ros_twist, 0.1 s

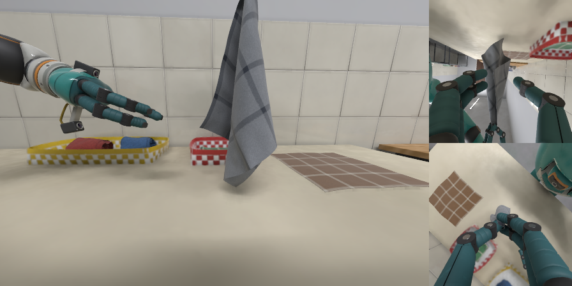R 441 -64 1131, -26 -28 -92, -73 69 0, 0, tips 0 -3 145, 12 2 147, -12 4 147. L 456 103 929, -4 -93 -38, 100 -3 -2, 43, tips 0 30 145, 12 -30 146, -12 -29 146. Base. Head -3 12. Camera 185 -5 934, 98 -5 -21, -5 -100 0

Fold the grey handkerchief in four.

right_twist: {linear: {x: 0.000, y: 0.000, z: 0.000}, angular: {x: 0.00, y: 0.00, z: 0.00}}
right_gripper: {position: 0.001}
right_thumb: {thumb_x: 0.000, thumb_y: 0.000, thumb_z: 0.000}
right_index: {index_x: 0.000, index_y: 0.000, index_z: 0.000}
right_middle: {middle_x: 0.000, middle_y: 0.000, middle_z: 0.000}
left_twist: {linear: {x: -0.020, y: -0.103, z: 0.019}, angular: {x: -0.12, y: -0.04, z: 0.13}}
left_gripper: {position: 0.039}
left_thumb: {thumb_x: 0.000, thumb_y: -0.037, thumb_z: 0.000}
left_index: {index_x: 0.000, index_y: 0.032, index_z: 0.000}
left_middle: {middle_x: 0.000, middle_y: 0.032, middle_z: 0.000}
cmd_vel: {linear: {x: 0.000, y: 0.000}, angular: {z: 0.00}}
head: {pan: 0.00, tilt: 0.00}
